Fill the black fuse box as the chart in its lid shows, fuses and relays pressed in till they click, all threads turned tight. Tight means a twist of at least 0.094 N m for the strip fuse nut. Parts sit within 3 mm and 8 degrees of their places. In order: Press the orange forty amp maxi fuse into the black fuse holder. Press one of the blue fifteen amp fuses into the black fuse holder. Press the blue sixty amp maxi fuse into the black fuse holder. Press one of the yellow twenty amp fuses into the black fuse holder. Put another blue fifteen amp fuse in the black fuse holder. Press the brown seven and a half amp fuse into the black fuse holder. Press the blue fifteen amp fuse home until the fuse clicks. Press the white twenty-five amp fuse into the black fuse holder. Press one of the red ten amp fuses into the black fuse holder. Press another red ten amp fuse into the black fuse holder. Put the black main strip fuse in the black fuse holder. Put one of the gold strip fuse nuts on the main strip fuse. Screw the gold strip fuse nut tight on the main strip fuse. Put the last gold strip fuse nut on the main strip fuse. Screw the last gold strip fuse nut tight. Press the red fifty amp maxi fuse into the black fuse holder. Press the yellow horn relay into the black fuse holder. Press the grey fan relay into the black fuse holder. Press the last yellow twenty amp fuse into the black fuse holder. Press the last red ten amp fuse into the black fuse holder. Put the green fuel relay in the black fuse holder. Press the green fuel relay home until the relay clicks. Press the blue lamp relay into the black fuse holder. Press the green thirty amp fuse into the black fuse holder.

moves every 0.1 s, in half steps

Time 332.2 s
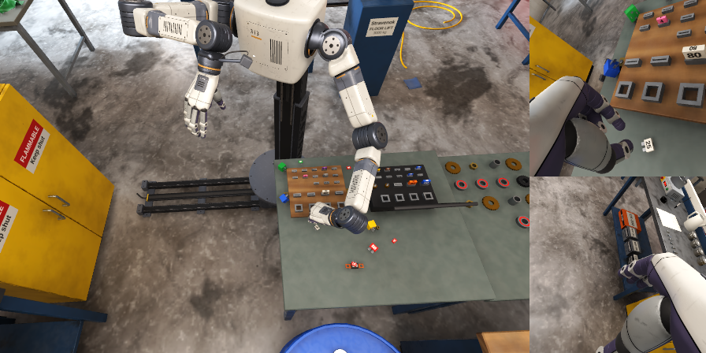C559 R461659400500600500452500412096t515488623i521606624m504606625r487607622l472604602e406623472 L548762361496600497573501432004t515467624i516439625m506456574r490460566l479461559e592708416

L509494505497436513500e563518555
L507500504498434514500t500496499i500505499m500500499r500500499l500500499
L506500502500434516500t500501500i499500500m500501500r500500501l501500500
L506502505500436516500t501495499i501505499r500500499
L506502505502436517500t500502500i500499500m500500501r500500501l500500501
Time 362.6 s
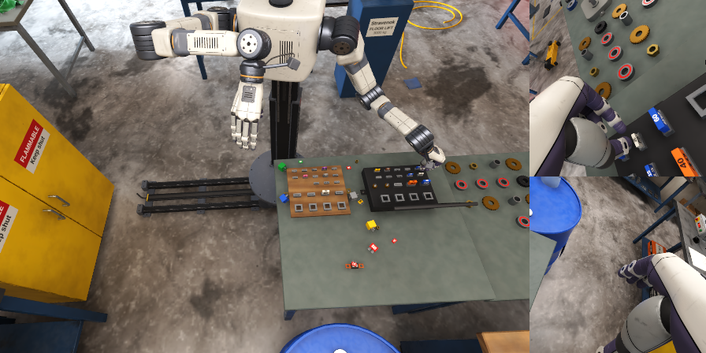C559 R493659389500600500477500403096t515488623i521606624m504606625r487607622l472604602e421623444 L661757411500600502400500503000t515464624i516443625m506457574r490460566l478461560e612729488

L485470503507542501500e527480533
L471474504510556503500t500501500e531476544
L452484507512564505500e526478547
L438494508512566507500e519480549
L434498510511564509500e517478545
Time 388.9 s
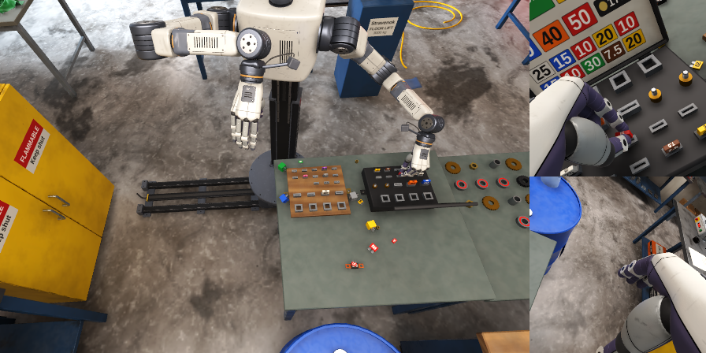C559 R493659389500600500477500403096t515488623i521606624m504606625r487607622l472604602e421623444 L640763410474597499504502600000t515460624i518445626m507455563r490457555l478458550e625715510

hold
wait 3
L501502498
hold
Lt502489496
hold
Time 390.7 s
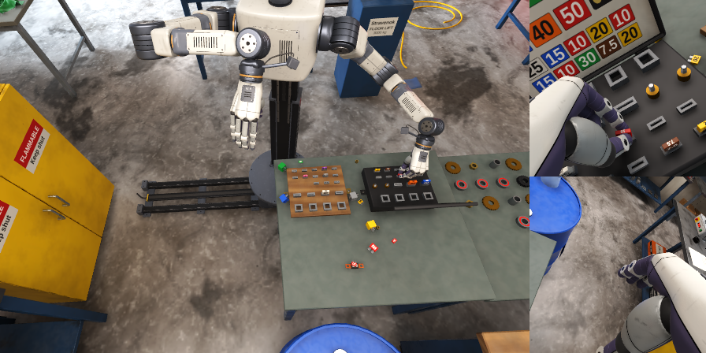C559 R492659389500600500477500403096t515488623i521606624m504606625r487607622l472604602e421623444 L639766410474597502505499600000t517460624i518445626m507455563r490457555l478458550e626715508

L502498501
L503494500
L502490501
hold
L499496502
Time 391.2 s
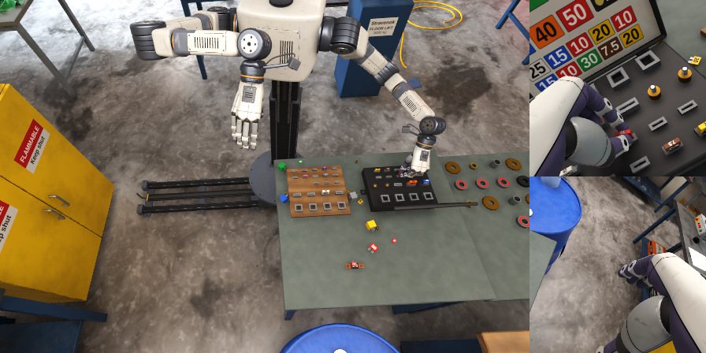C559 R493659389500600500477500403096t515488623i521606624m504606625r487607622l472604602e421623444 L640764410474597503505498600000t516460624i518445626m507455563r490457555l478458550e627714509

hold
hold
L502496501496492502500
L503492503492482504500t503489496i500513494
L502490507489470507500
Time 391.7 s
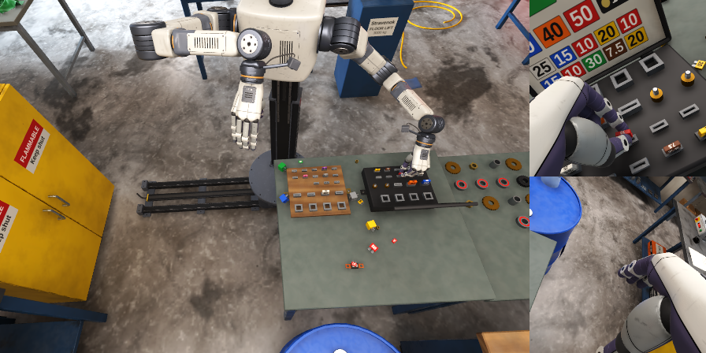C559 R493659389500600500477500403096t515488623i521606624m504606625r487607622l472604602e421623444 L640763410473596498499501600000t516460624i518445626m507455563r490457555l478458550e625715511

L499488507487464510500
L501498506488470508500
L500512503492482504500
L500512500496492502500
hold
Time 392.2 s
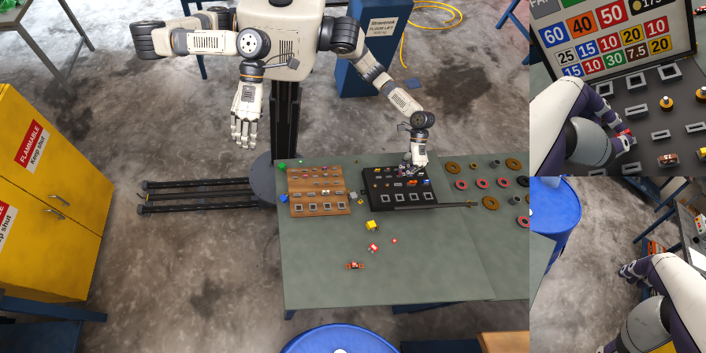C559 R493659389500600500477500403096t515488623i521606624m504606625r487607622l472604602e421623444 L640764411470594484477509597000t517461624i516446625m507455563r490457555l478458550e616720517

hold
hold
L500500500498506499500
L501502498497514497500
L501504498497522497500
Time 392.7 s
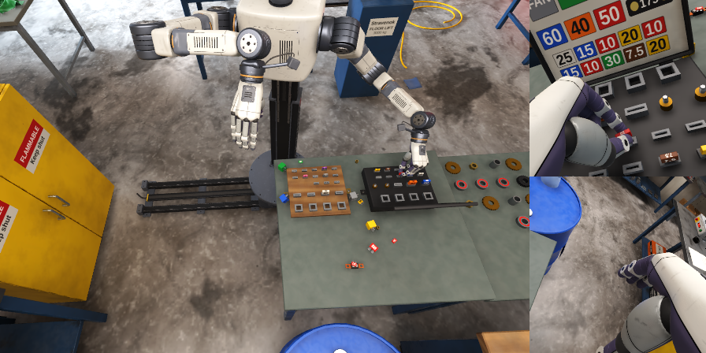C559 R493659389500600500477500403096t515488623i521606624m504606625r487607622l472604602e421623444 L640764411470594484482511598000t517461624i516446625m507455563r490457555l478458550e617720516

L501506498497524497500
L501508498496520499500
L503508500496514499500t501489496i502512495
L500512503
L499514502503502500500
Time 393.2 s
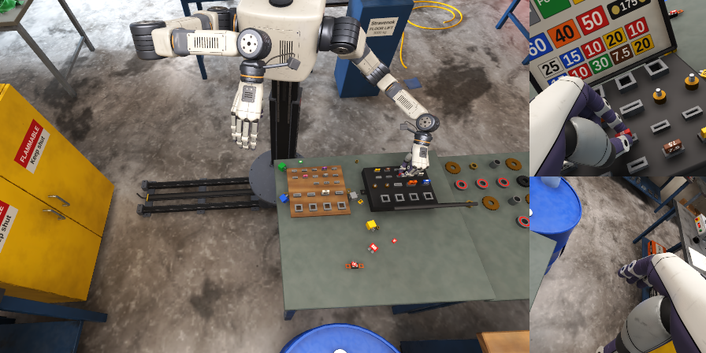C559 R493659389500600500477500403096t515488623i521606624m504606625r487607622l472604602e421623444 L640766411469594486497514599000t517461624i516446625m507455563r490457555l478458550e619719513

hold
hold
hold
L502508501
Lt500486496i503514495
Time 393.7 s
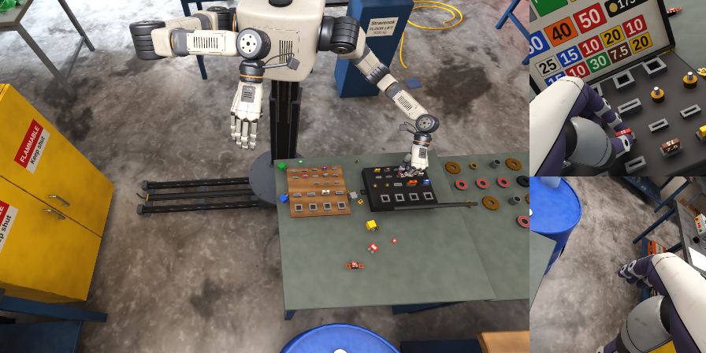C559 R492659389500600500477500403096t515488623i521606624m504606625r487607622l472604602e421623444 L640766411469594487498513599000t518461624i516446625m507455563r490457555l478458550e620719513

L506508502t500485495i503515494
L510510503i503516493
Lt499485494i502517492
hold
L500508500
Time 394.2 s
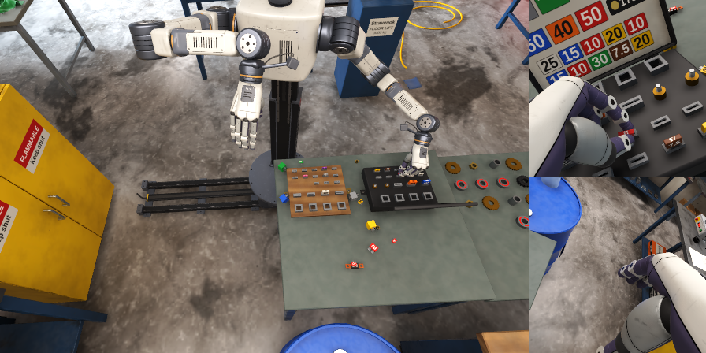C559 R492659389500600500477500403096t515488623i521606624m504606625r487607622l472604602e421623444 L641767411469594487497513599000t519462624i527449624m507455563r490457555l478458550e620719513

L490506499
Lt500482494i492513494
hold
Lt508483494
Lt512483494i500511496
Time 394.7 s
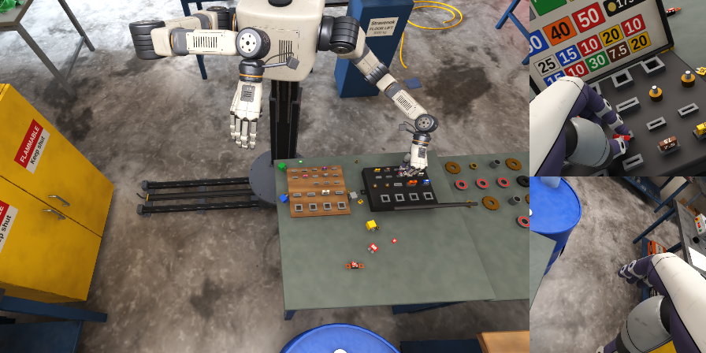C559 R492659390500600500477500403096t515488623i521606624m504606625r487607622l472604602e421623444 L639767411469594487498513599000t510462624i517450624m507455563r490457555l478458550e619719513

Lt509486496i501508497
L510498501t502495499i501503499
L517486501t497501500i501501499
L523478501t497503500i500499499
L521478499t499505499i500496499
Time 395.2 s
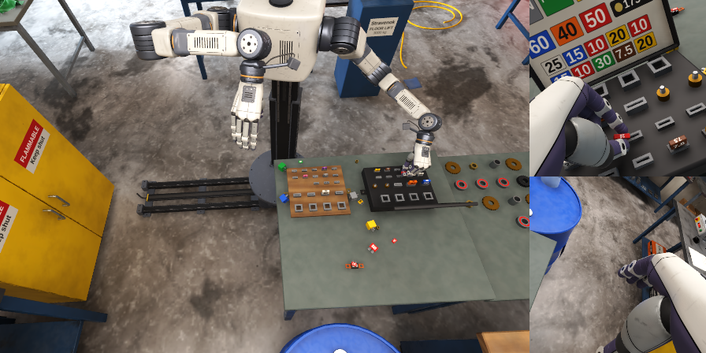C559 R493659389500600500477500403096t515488623i521606624m504606625r487607622l472604602e421623444 L643764411469594487497512599000t510464625i517447624m507455563r490457555l478458550e621718513

L511486499t502509499i498488500m500502503r500501504l500502504
Lt504507499m500501504l500501503
Lt504504500i499492501m500501508r500502507l501502506
Li499497501r500501503l501501502
Lm499500503r500500502l500500502
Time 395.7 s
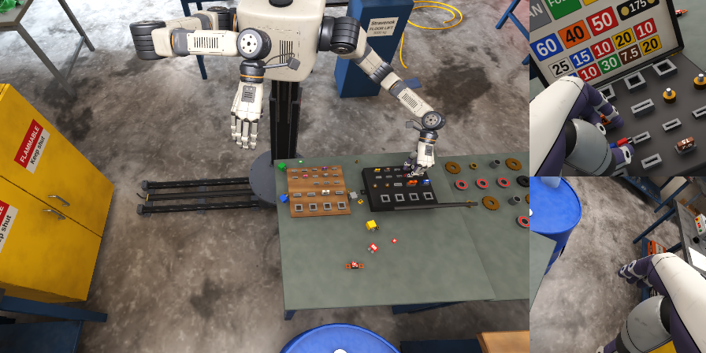C559 R493659389500600500477500403096t515488623i521606624m504606625r487607622l472604602e421623444 L644763411469594488497512599011t514472624i516435625m507457570r490459562l478461556e622717512

Lm499500502r500500502l500500502
Lm500500502
Lm500500502r500500502
L502500501t500497500i500503500m500500502r500500503l501500502
L503494500502496491500t501496499i501504499r500500502
L503488500505490481500t500497500i500503500
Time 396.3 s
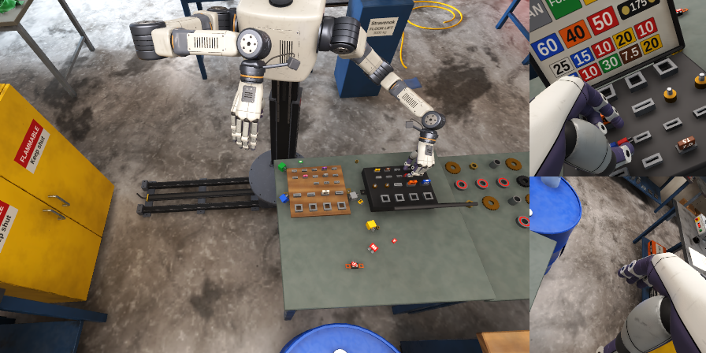C559 R493659389500600500477500403096t515488623i521606624m504606625r487607622l472604602e421623444 L645762411471595488497512599008t515470624i515436625m506457573r490459566l479461559e622717513

L504480498510484469500t500497499i500503499
L506478499514482462500t500500501i500500501
L504488498510486466500t500497499i500503499
L504502498505490478500t500503501i499498501
L504508498502494488500t500501500i500499500
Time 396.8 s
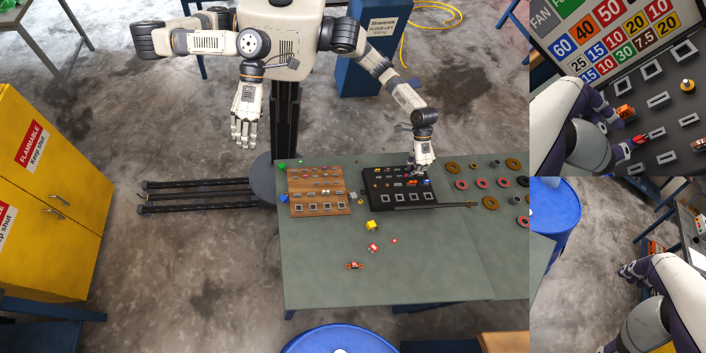C559 R493659389500600500477500403096t515488623i521606624m504606625r487607622l472604602e421623444 L647759411499600494486505599004t515467623i515439625m506457574r490459566l479461559e623715516

Lt500502501
hold
hold
hold
hold
L492518501
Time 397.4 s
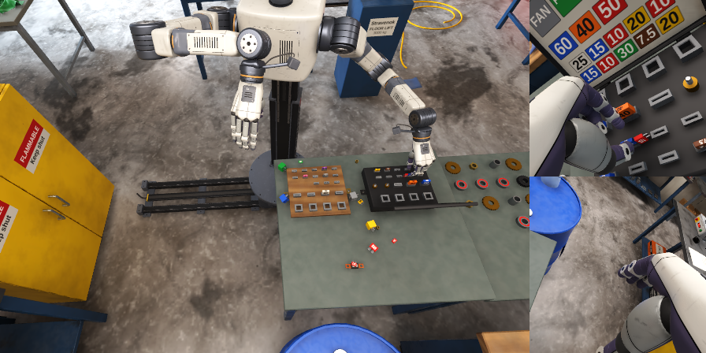C559 R493659389500600500477500403096t515488623i521606624m504606625r487607622l472604602e421623444 L647760411501600495485506599007t515469624i516437625m506457574r490459566l479461559e622715516

L486536498502502501500
L488540498
L496534499
L497520500
hold
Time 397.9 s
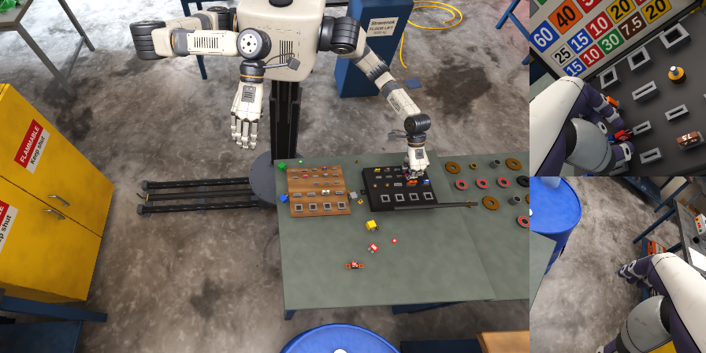C559 R493659389500600500477500403096t515488623i521606624m504606625r487607622l472604602e421623444 L645768411500600495486505599007t515469624i516437625m506457574r490459566l479461559e620718516

hold
Lt500494500i500504500
hold
hold
Lt500495500i500504500
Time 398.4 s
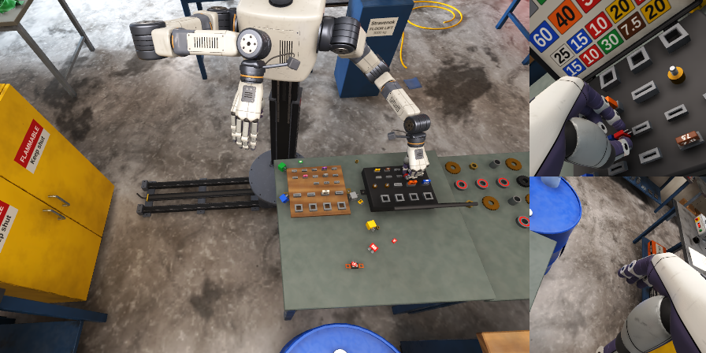C559 R493659389500600500477500403096t515488623i521606624m504606625r487607622l472604602e421623444 L645768411500600495486505599000t515464624i516441625m506457574r490459566l479461559e620718516

Lt500495500i500504500
Lt500495500i500504500
Lt500499500i500501500
Lt501495498i501505498m500500499r500500499l500500499
L501498498t501493497i501507497m500500497r500500497l500500497
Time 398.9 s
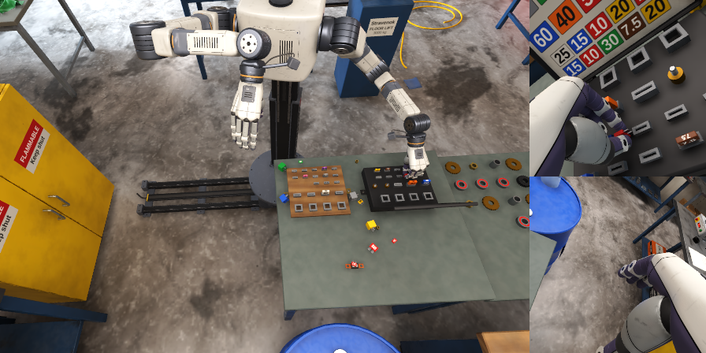C559 R493659389500600500477500403096t515488623i521606624m504606625r487607622l472604602e421623444 L645768411500600495486505599000t515461625i516444625m506457573r490459565l479461559e620718516

L501490498
L500480500t500492498i501507498m500500497r500500497
L500470500m500500497r500500497l501499498
L500464500t501492498m500500497l501499498
L500474500m500500497r500500497l501499498
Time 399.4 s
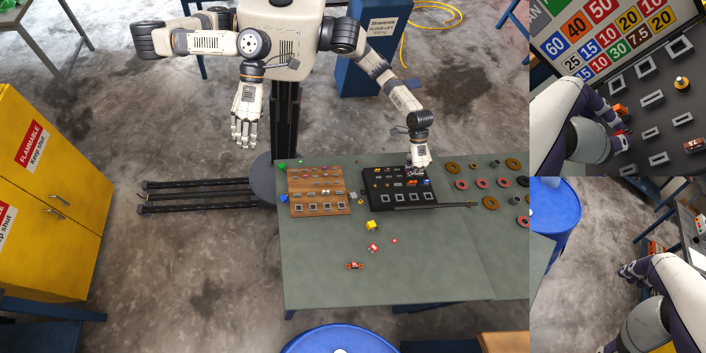C559 R493659389500600500477500403096t515488623i521606624m504606625r487607622l472604602e421623444 L645761411500600495486505599000t515460625i516444625m506456569r490459561l479460555e621716516

Lm500500497l500500498
hold
Lm500499498r500499498l500499498
L498498499
L496484499
L491470495
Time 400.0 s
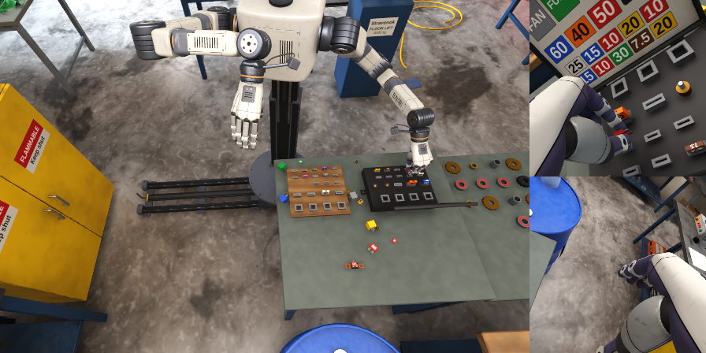C559 R493659389500600500477500403096t515488623i521606624m504606625r487607622l472604602e421623444 L645759411500600495486505599000t515460625i516444625m506455565r490458558l478459552e622715516

L468470482500502500500
L443478468
L426488457
L419496453500502500500
L419500453
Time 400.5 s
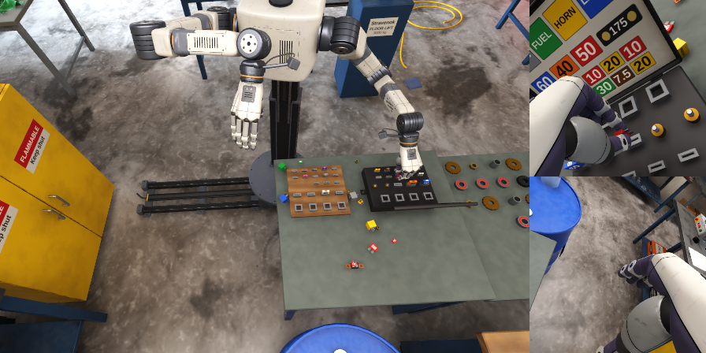C559 R493659389500600500477500403096t515488623i521606624m504606625r487607622l472604602e421623444 L628755401500600495488505599000t515460625i516444625m506455565r490458558l478459552e621719510

L419500453
L419500453
L418500455500502500500
L419500456e467530446
L421500455
